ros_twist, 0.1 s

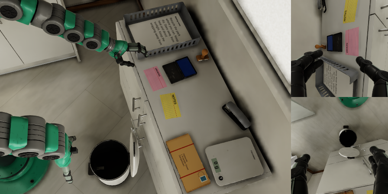R 647 -186 1004, 0 0 -100, -10 99 0, 126, tips 0 -75 146, 12 74 147, -12 74 147. L 884 267 965, 77 1 -64, -63 -21 -75, 72, tips 0 45 145, 12 -44 147, -12 -44 147. Camera 867 -362 1943, 5 41 -91, 100 0 5

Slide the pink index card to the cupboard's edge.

right_twist: {linear: {x: 0.000, y: 0.002, z: 0.000}, angular: {x: 0.00, y: 0.00, z: 0.00}}
right_gripper: {position: 0.126}
right_thumb: {thumb_x: 0.000, thumb_y: 0.000, thumb_z: 0.000}
right_index: {index_x: 0.000, index_y: 0.000, index_z: 0.000}
right_middle: {middle_x: 0.000, middle_y: 0.000, middle_z: 0.000}
left_twist: {linear: {x: 0.118, y: -0.006, z: -0.046}, angular: {x: 0.38, y: -0.54, z: -0.14}}
left_gripper: {position: 0.073}
left_thumb: {thumb_x: 0.000, thumb_y: 0.000, thumb_z: 0.000}
left_index: {index_x: 0.000, index_y: 0.000, index_z: 0.000}
left_middle: {middle_x: 0.000, middle_y: 0.000, middle_z: 0.000}
